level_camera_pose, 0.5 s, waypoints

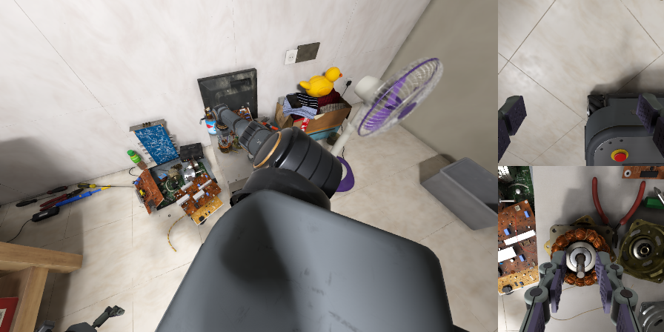R -141 708 676, -7 98 16, 93 0 38, 31. L -425 695 -129, 0 100 0, 39 0 92, 106. Camera 787, 0 82 57, 100 0 0
R465677419493598516593500538031 L394674218500600500539500592106

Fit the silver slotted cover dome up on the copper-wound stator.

R465671419494598516592500538071
